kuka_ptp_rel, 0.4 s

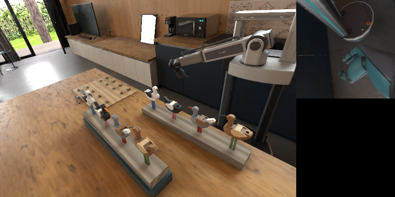R joints 87 69 188 -31 -88 -116, -74 -576 804, -87 -17 -47, 27 64 -72, 31, tips 15 25 122, 24 70 122, 7 71 123, -8 32 78, -18 32 70. Torso joints 709. Base. Camera 1258 187 1541, -59 -60 -54, -65 75 -11

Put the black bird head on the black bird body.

PTP_REL {A1 -3.99, A2 -2.79, A3 -4.9, A4 -3.77, A5 -2.89, A6 -10.24}
GRIP(30.7)
